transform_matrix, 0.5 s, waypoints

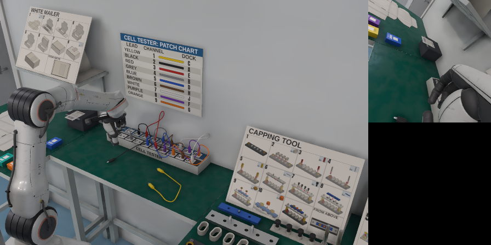R 645 25 97, 10 -5 -99, 76 64 5, 6, tips 25 47 155, 25 87 157, 9 61 105, -14 57 93, -30 55 85. Base. Camera -620 -691 983, 83 26 -49, 29 -96 -1
matrix: -0.638 0.763 0.098 0.645 0.763 0.644 -0.046 0.025 -0.098 0.046 -0.994 0.097; gripper: 0.006; thumb: 0.025 0.047 0.155; index: 0.025 0.087 0.157; middle: 0.009 0.061 0.105; ring: -0.014 0.057 0.093; little: -0.030 0.055 0.085
base: 0.000 0.000 0.000

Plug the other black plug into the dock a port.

matrix: -0.598 0.801 -0.001 0.652 0.801 0.598 0.014 0.000 0.012 0.008 -1.000 0.065; thumb: 0.025 0.047 0.154; index: 0.025 0.087 0.156; middle: 0.008 0.062 0.105
